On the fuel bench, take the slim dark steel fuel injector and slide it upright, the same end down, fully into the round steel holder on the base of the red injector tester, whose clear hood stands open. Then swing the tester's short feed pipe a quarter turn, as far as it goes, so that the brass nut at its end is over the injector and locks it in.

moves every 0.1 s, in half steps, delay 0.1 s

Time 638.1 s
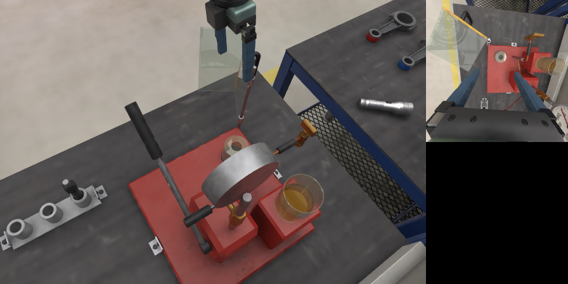C561 R521613355516599496550489414080e439574365

hold
R488502502502502494500
R472506508504508486500
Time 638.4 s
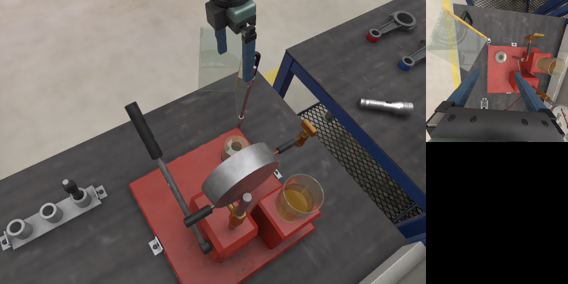C561 R520613355516599496550488414080e439574365

R446510516506514476500
R422516523508520464500
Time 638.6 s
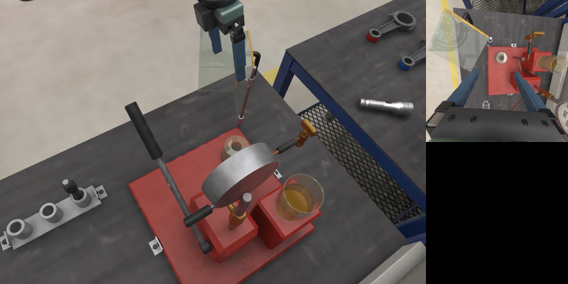C561 R516614356523597497546487412080e434577367

R408520527510526458500
R400526529510530458500
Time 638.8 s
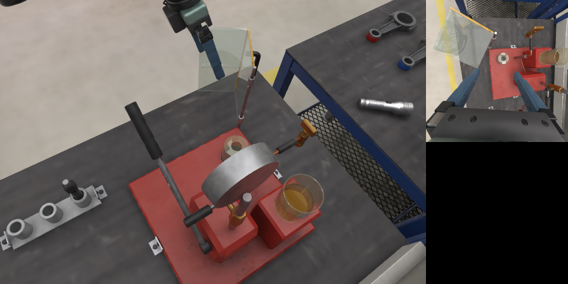C561 R507616358537593498535483408080e420586374

R398534527510534462500
R400540519508536464500
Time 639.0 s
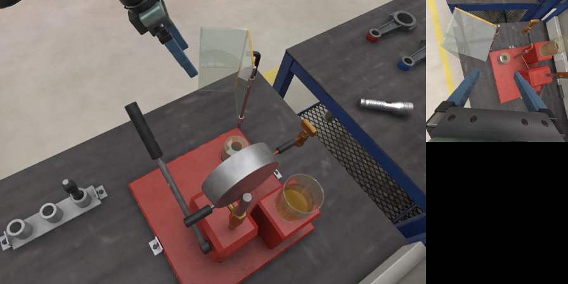C561 R495619362552586495521482404080e406599388

R400544505506540468500
R396548487506546470500
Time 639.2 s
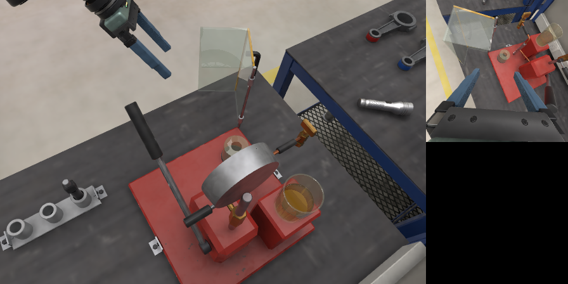C561 R484624363562578489504483402080e399613408

R394554465504548474500
R394556447502548478500
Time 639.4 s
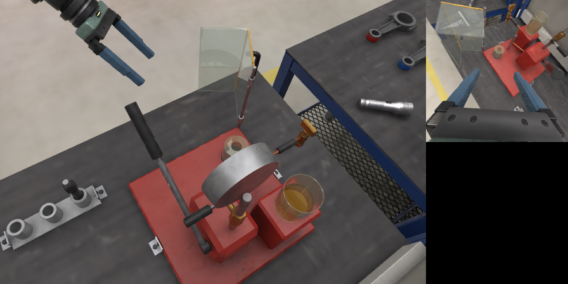C561 R473629361568570478484485402080e400625426

R396556435502546484500
R400556429504544488500
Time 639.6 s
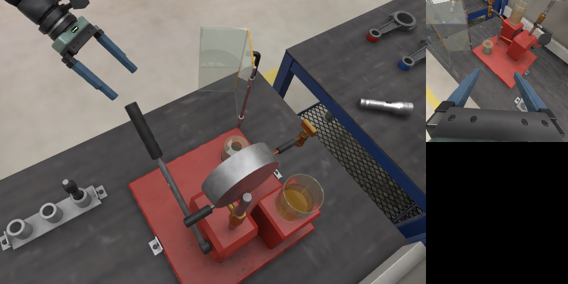C561 R461635354569564466465488407080e406633438

R403558423504544490500
R407560421502544492500e526524498
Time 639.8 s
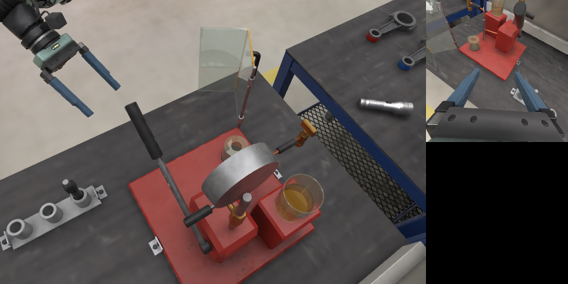C561 R450641346565562456450491414080e409636441

R413564417502544492500
R423570415502542492500
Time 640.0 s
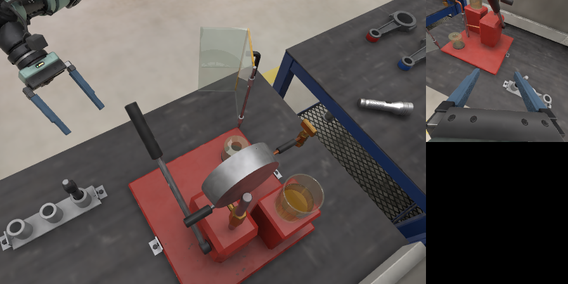C561 R440648337559559446436494424080e412639441

R439570422502538494500
R458566432502532496500
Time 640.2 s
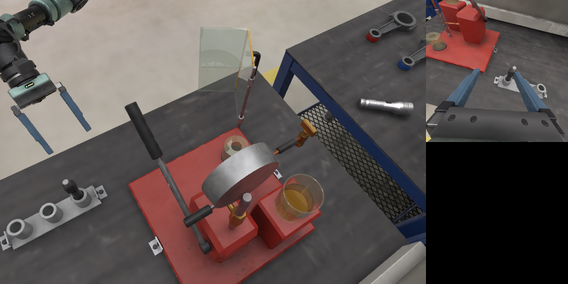C561 R432656328552558438425497434080e414641439

R478554446500522496500
R492536464500514498500
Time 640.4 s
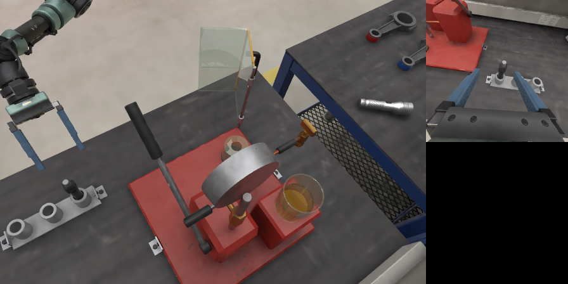C561 R428663321547558433418499442080e416642436

R496520478500508498500
R500510490500504500500
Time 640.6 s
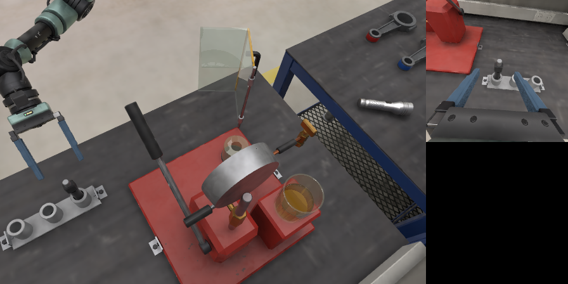C561 R427666318545557431416500446080e417643434

hold
hold
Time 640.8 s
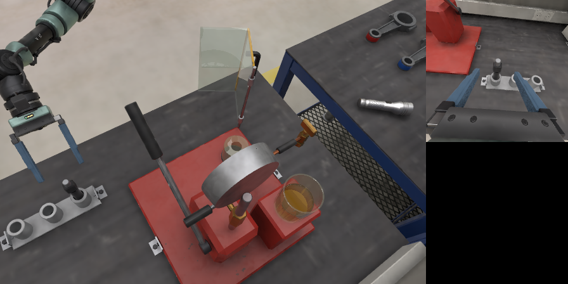C561 R427667317544557431415500447080e417644433

hold
R500502498500500500466
R506508488
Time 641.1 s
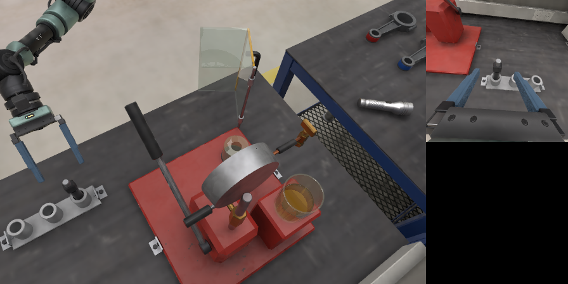C561 R427667317544557430415500447080e417644434

R514516478
R520524472
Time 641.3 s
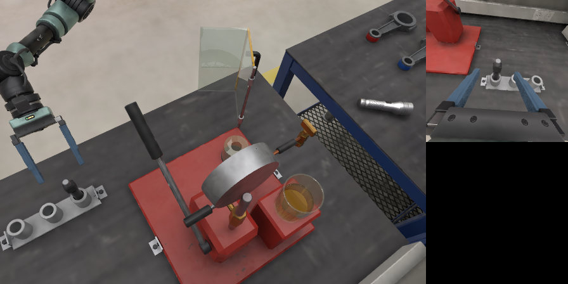C561 R428668316544557430415500447080e417644433

R520528470
R520526470
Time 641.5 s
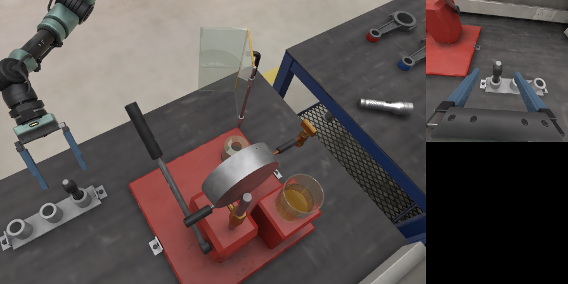C561 R430670313544557431416500447080e418644430

R518522472500500500500
R514518476
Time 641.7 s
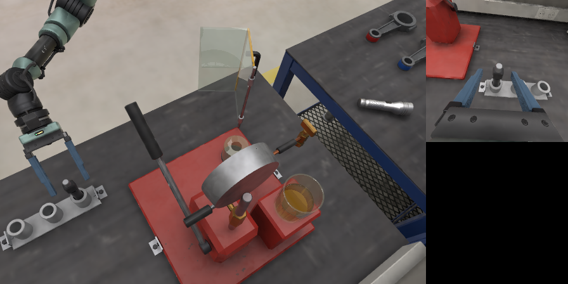C561 R433673310544557431416500446058e418644428

R510514482
R506508490
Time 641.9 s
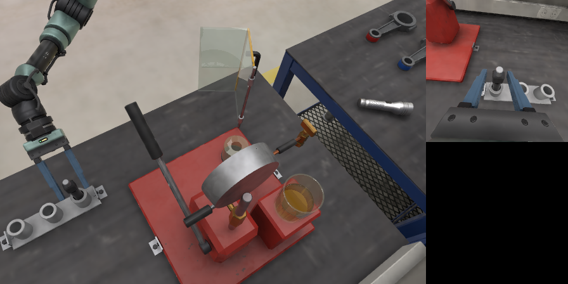C561 R434675307544557431416500446046e418643425

hold
hold
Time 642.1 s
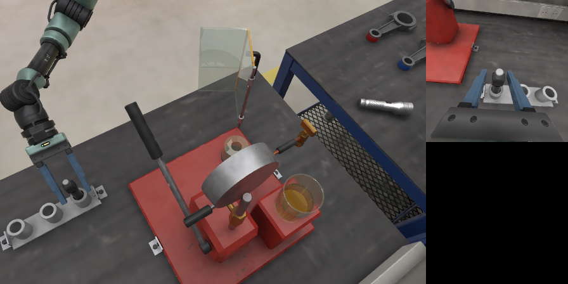C561 R435676306544557431416500446046e419643424

R500502500500500500460
R500502500500500500460
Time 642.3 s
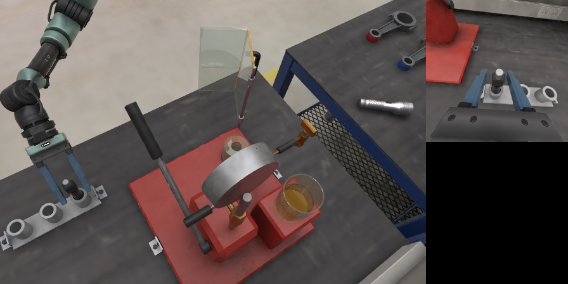C561 R435676306544557431416500446046e419643424

R500500500500500500460
hold
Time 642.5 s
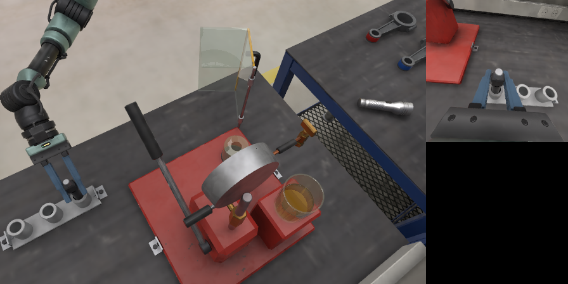C561 R435677305544557431416500446024e419643424

hold
hold
R500480502
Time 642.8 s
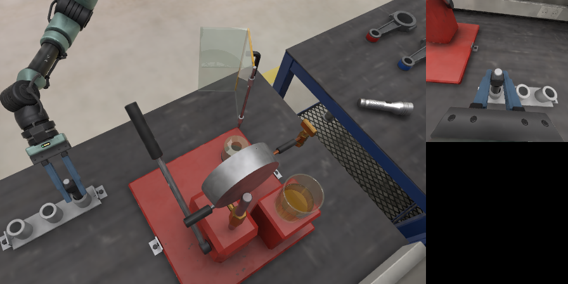C561 R435677305544557431416500446024e419643424

R500458502
R500436502
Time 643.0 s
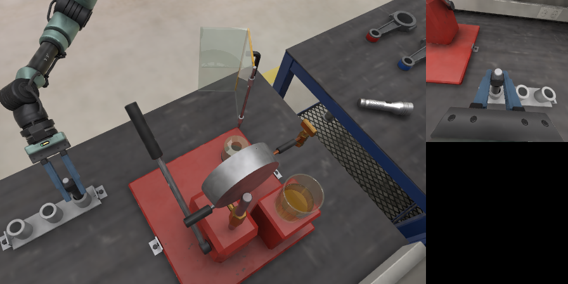C561 R435674306544557431416500446024e418643424

R506424508500498500500
R530426530500492498500
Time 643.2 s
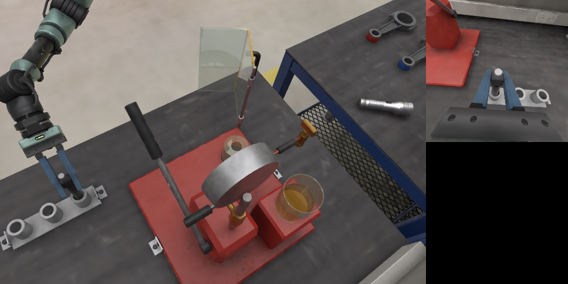C561 R435667306544557431416499446024e416642424

R556436556502486498500
R572448567500482500500
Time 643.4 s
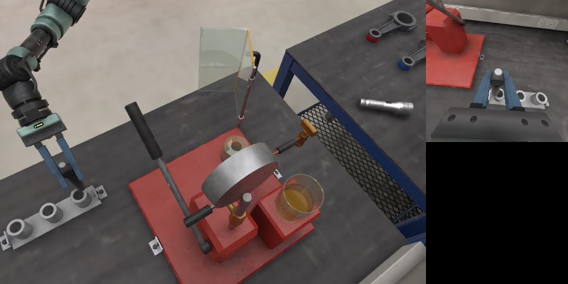C561 R439659310547557433418500443024e415640425

R582460567500478500500
R590468563500474498500
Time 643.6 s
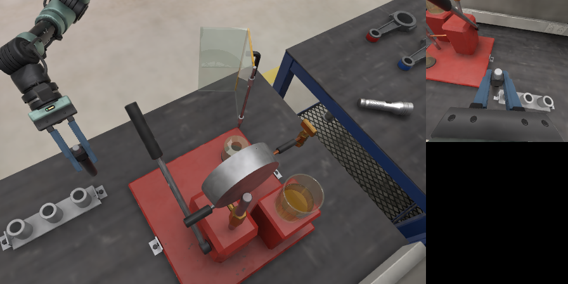C561 R448654318551558436422500437024e415641429

R596474559500474498500
R600480555500474500500
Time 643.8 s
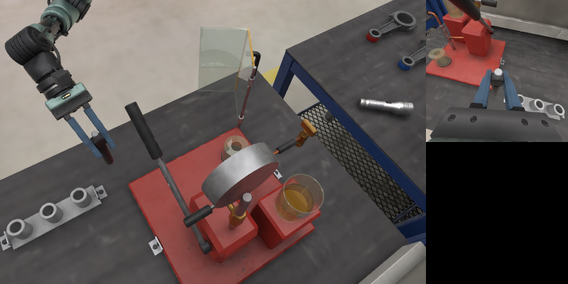C561 R458650325557558441428500430024e416642431

R604484549500472500500e516512492
R608488541500472498500e516510480
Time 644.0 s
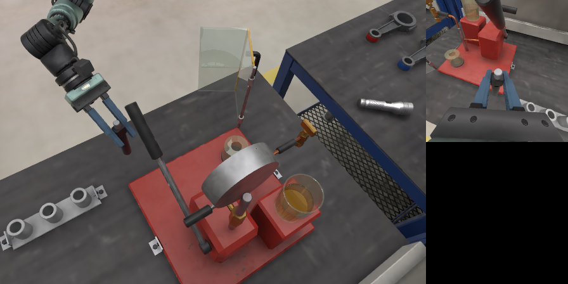C561 R469649331562558447435500424024e417643432

R610494535500472498500e510506472
R608498529498472500500e510504462
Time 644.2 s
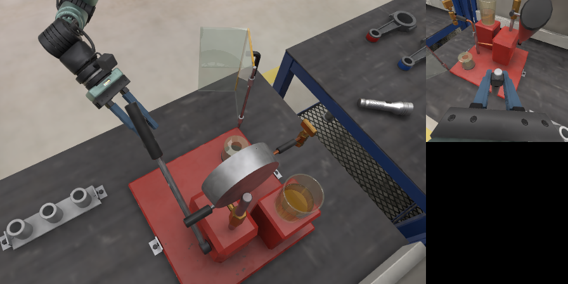C561 R481648335568557454444501417024e419645430

R610502525498472500500e514502454
R610506519500474500500e518498448
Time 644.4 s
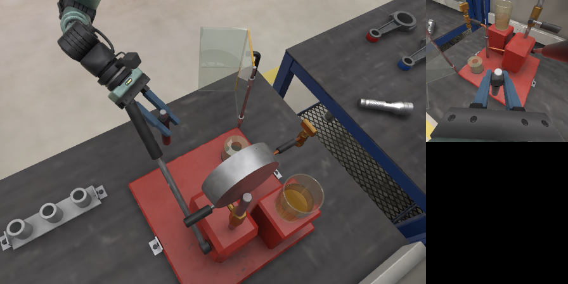C561 R493648338572557462454500411024e420645425

R608510517500474500500e522498442
R608512513500474498500
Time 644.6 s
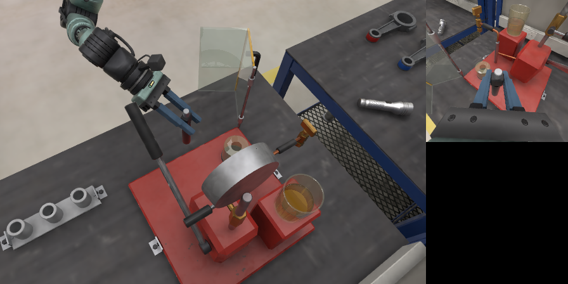C561 R506649340576558470463500407024e422645420

R604514511500476498500
R596514509500478500500
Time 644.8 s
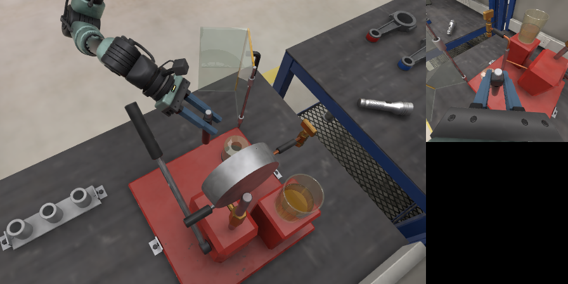C561 R518651341579557478473501404024e425645412

R584514509498480500500
R562510504498486500500
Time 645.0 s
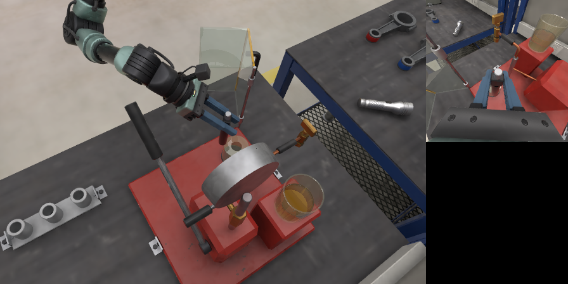C561 R529652343580557485481501402024e428643405

R540506502500492500500
R518502500
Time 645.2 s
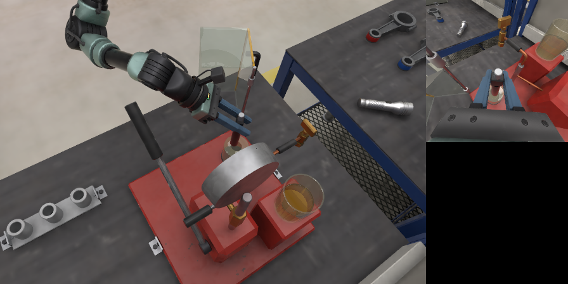C561 R535654343581558489486500401024e431642401

hold
R500498498
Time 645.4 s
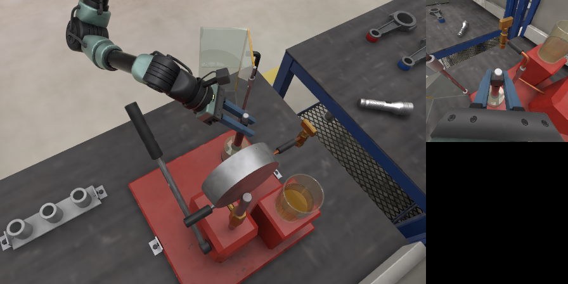C561 R537654343581557489487500401024e433642399

hold
hold
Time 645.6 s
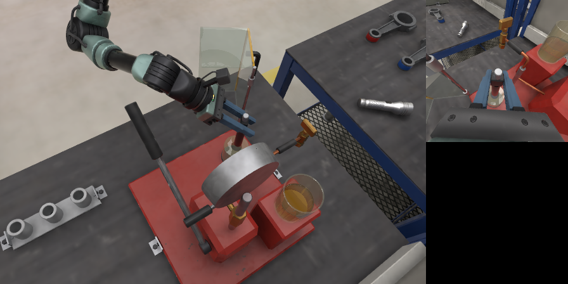C561 R537654343581557489487500401024e433642399

hold
R498510500
R496520500
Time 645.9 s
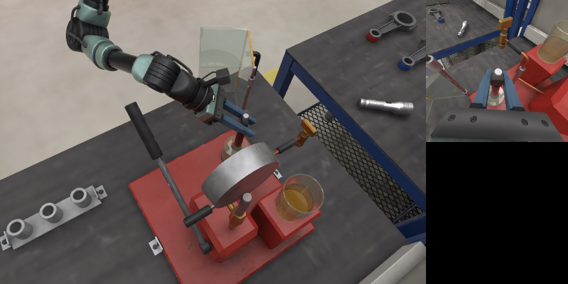C561 R537654343581557489487500401024e433642399

R496526500
R498530500
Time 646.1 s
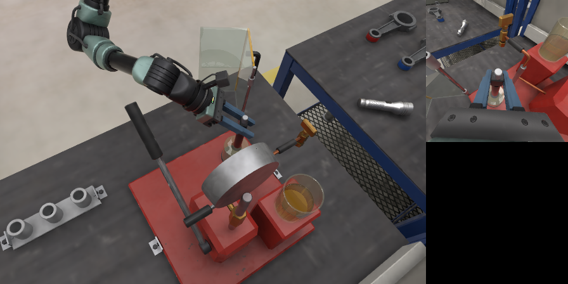C561 R536656343581557489487500401024e433643400

R500540502
R500548500
